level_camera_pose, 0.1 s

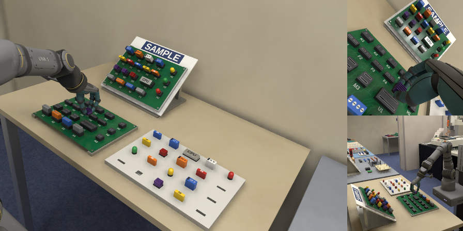R -203 518 817, 1 100 0, 58 -1 82, 11, tips 13 27 104, 20 51 105, 5 50 106. Base. Camera 581, 7 52 85, 99 -14 0
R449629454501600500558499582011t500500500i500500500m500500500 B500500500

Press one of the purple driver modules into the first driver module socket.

R435630465501600501557499582000t502519493i499491497m499491496
